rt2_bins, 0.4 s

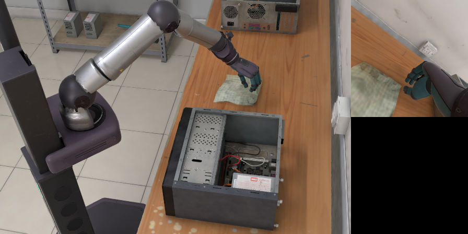R 706 -58 93, 5 -7 -100, 64 -76 9, 10, tips 15 33 125, 21 58 125, 4 58 125, -13 59 122, -28 61 109. Camera -205 -1105 1252, 35 63 -69, 84 -53 -7

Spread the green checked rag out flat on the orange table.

0 123 146 94 128 128 101 235 127 127 129 128 132 130 128 130 129 128 128 128 128 128 128
